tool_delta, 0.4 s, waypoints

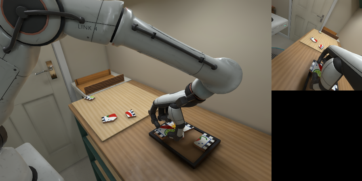R 59 402 447, -16 98 -6, -57 -4 82, 27, tips 24 33 155, 24 98 157, 9 64 89, -14 61 80, -31 59 72. Base. Camera 455, -5 44 90, 99 11 0

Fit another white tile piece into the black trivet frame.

R478432508504501489485t500505498i501495498m500500500r500500500l501500500 B500500500
